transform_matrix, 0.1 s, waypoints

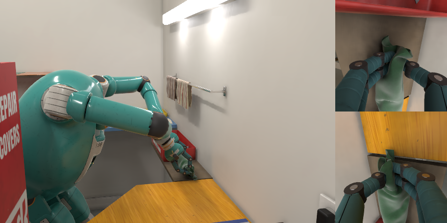R 517 107 743, 58 11 -80, -79 -16 -59, 0, tips 0 -8 146, 12 4 146, -12 7 146. L 483 278 741, 46 9 -88, 86 18 47, 3, tips 0 19 144, 12 0 145, -12 -2 146. Base. Camera 450 -1302 1276, -2 98 -18, 100 2 0
right matrix: 0.194 -0.788 0.584 0.517 -0.981 -0.157 0.114 0.107 0.002 -0.595 -0.804 0.743; gripper: 0.000; thumb: 0.000 -0.008 0.146; index: 0.012 0.004 0.146; middle: -0.012 0.007 0.146
left matrix: -0.198 0.863 0.464 0.483 0.980 0.175 0.092 0.278 -0.002 0.473 -0.881 0.741; gripper: 0.003; thumb: 0.000 0.019 0.144; index: 0.012 0.000 0.145; middle: -0.012 -0.002 0.146
base: 0.000 0.000 0.000

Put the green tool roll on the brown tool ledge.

right matrix: 0.194 -0.791 0.580 0.516 -0.981 -0.157 0.114 0.107 0.001 -0.591 -0.806 0.743; thumb: 0.000 0.016 0.131; index: 0.012 -0.013 0.138; middle: -0.012 -0.011 0.137
left matrix: -0.198 0.865 0.460 0.482 0.980 0.177 0.088 0.278 -0.005 0.469 -0.883 0.740; gripper: 0.000; thumb: 0.000 0.016 0.143; index: 0.012 0.001 0.145; middle: -0.012 0.000 0.145
